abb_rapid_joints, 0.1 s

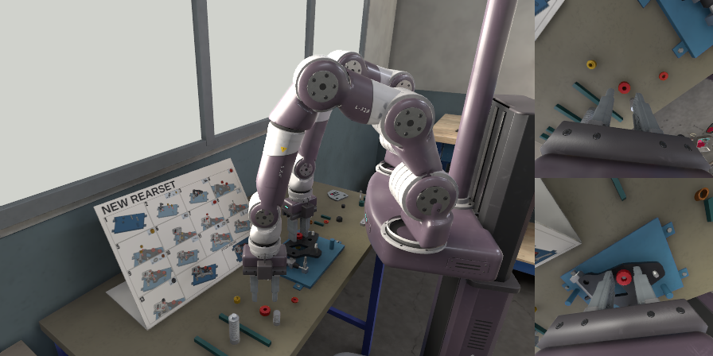R joints -32 24 35 106 0 15 -108, 335 -17 58, 0 0 -100, -64 -77 0, 35. L joints 13 24 33 110 1 14 90, 367 260 61, 0 -1 -100, -97 -26 0, 35. Torso joints 732. Base. Camera 204 871 623, 23 -89 -39, -97 -25 0
T_ROB_R: MoveAbsJ [-31.9,23.5,35.2,105.8,0.1,15.4,-108.5], vmax, fine, tool0;
T_ROB_R: g_MoveTo 34.7;
T_ROB_L: MoveAbsJ [13.2,23.7,32.6,109.9,1.2,13.7,90.5], vmax, fine, tool0;
T_ROB_L: g_MoveTo 34.9;
Set_torso [732.2];
Set_base [0.0,0.0,0.0];

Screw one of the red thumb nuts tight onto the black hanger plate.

T_ROB_R: MoveAbsJ [-31.9,23.5,35.2,105.7,-0.2,15.6,-131.8], vmax, fine, tool0;
T_ROB_R: g_MoveTo 0.0;
Set_base [0.2,0.1,0.0];
